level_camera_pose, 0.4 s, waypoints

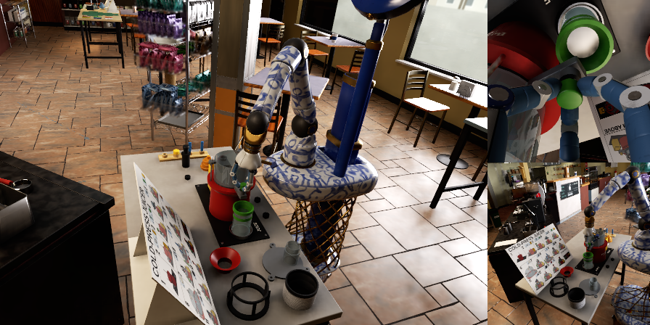R 58 670 1008, -10 99 2, -64 -4 -76, 16, tips 0 -16 145, 15 9 146, -12 8 145. Base. Camera 878, 4 50 87, 100 -9 0
R515667502490599502436496424016t500500500i500500500m500500500 B500500500

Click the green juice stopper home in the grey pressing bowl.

R515673502490599503436496424044t500538469i456474448m543474448
